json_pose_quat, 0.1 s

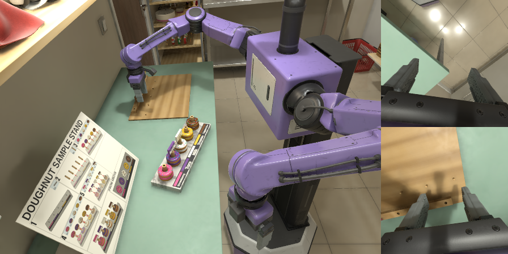R 580 -339 110, -1 1 -100, 29 96 0, 64. L 334 440 171, 0 0 -100, -34 94 0, 94. Base. Camera 472 741 780, -7 -76 -65, -98 18 -10
{"right": {"position": [0.580, -0.339, 0.110], "rotation": [0.004, -0.149, -0.989, -0.003], "gripper": 0.064}, "left": {"position": [0.334, 0.440, 0.171], "rotation": [0.000, 0.174, -0.985, -0.001], "gripper": 0.094}, "base": [0.000, 0.000, 0.000]}

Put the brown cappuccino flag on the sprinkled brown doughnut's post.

{"right": {"position": [0.607, -0.407, 0.098], "rotation": [0.000, -0.123, -0.992, -0.002]}}
